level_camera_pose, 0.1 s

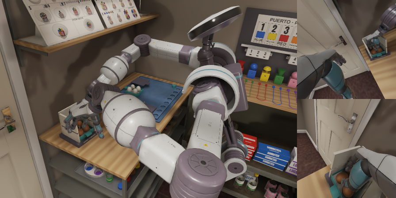R -371 829 1056, 3 98 -18, -100 2 -6, 15, tips 21 33 153, 23 83 154, 9 55 83. L -240 627 760, -1 100 0, 96 1 -29, 119, tips 22 14 152, 30 -130 154, 6 -130 154. Base. Camera 931, 3 51 86, 100 -5 0
R407707514503598482400502494015t500500500i500500500m500500500 L440657440499600500596501471119t500500500i500500500m500500500 B500500500

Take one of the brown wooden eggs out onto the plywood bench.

R407706514504598482400502494015t500502501i500499501m500500510
